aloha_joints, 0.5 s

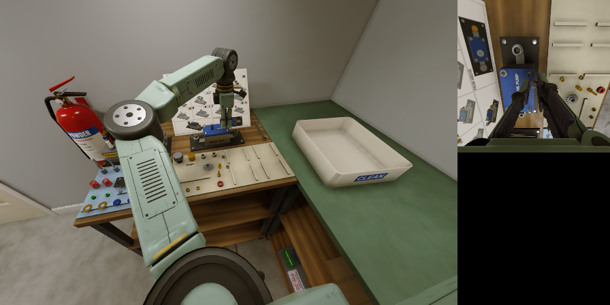R joints -22 108 87 73 73 98 40, 793 -171 127, -1 0 -100, -100 6 1, 13. Torso joints 598. Camera 234 -23 511, 68 -20 -70, -28 -96 0
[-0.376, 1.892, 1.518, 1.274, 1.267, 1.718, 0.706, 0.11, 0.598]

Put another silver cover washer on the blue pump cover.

[-0.342, 1.870, 1.541, 1.242, 1.293, 1.693, 0.713, 0.09, 0.598]
